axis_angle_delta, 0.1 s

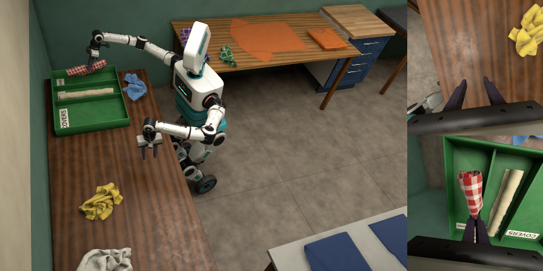R 547 -591 155, 33 -8 -94, 23 97 0, 5. L 522 292 153, 0 0 -100, 97 -26 0, 50. Base. Camera 1013 1286 1606, -44 -51 -74, -84 54 12

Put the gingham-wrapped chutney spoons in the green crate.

right position: 0.0 0.0 -0.3; rotation: 0.17 -0.55 0.82 0.1; gripper: 0.0
left position: 0.0 0.0 0.0
base: 0.0 0.0 0.0
